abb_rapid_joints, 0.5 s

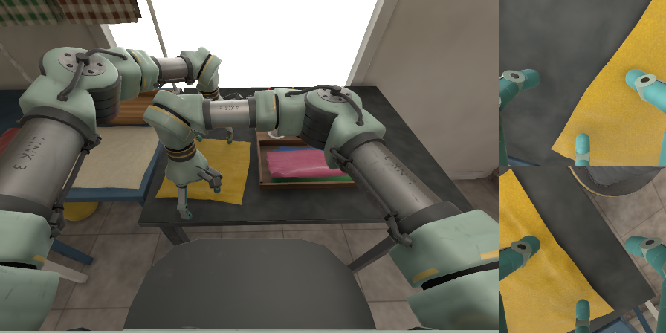R joints 87 -8 -91 87 -122 107 127, 390 144 46, -9 1 -100, -39 92 4, 99, tips 0 -58 147, 50 29 147, -50 29 146. L joints 98 11 -119 55 -93 82 -111, 653 117 32, 7 0 -100, -60 -80 -5, 100, tips 0 58 146, 50 -29 146, -50 -29 146. Torso joints 281. Base. Head 0 50. Camera 104 1 511, 64 0 -77, 0 -100 0
T_ROB_R: MoveAbsJ [87.3,-7.6,-90.8,86.8,-122.1,107.4,126.8], vmax, fine, tool0;
T_ROB_R: g_MoveTo 99.4;
T_ROB_R: Set_thumb [0.0,-57.9,146.7];
T_ROB_R: Set_index [49.7,29.0,146.8];
T_ROB_R: Set_middle [-49.8,28.9,146.4];
T_ROB_L: MoveAbsJ [98.1,10.9,-119.2,54.9,-93.5,82.3,-111.0], vmax, fine, tool0;
T_ROB_L: g_MoveTo 100.1;
T_ROB_L: Set_thumb [0.0,58.3,146.2];
T_ROB_L: Set_index [49.9,-28.9,146.1];
T_ROB_L: Set_middle [-50.4,-29.0,146.3];
Set_torso [280.5];
Set_base [0.0,0.0,0.0];
Set_head [-0.1,50.0];

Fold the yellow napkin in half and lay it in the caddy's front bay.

T_ROB_R: MoveAbsJ [85.8,-8.0,-91.6,86.4,-123.0,106.2,127.3], vmax, fine, tool0;
T_ROB_R: g_MoveTo 99.5;
T_ROB_R: Set_thumb [0.0,-57.6,146.6];
T_ROB_R: Set_index [49.8,29.0,146.7];
T_ROB_R: Set_middle [-50.1,29.2,146.4];
T_ROB_L: MoveAbsJ [97.0,10.5,-119.3,54.0,-93.8,81.4,-110.9], vmax, fine, tool0;
T_ROB_L: Set_thumb [0.0,58.8,146.4];
T_ROB_L: Set_index [50.1,-28.6,146.0];
T_ROB_L: Set_middle [-50.9,-29.2,146.5];
Set_base [-0.1,-0.1,0.0];
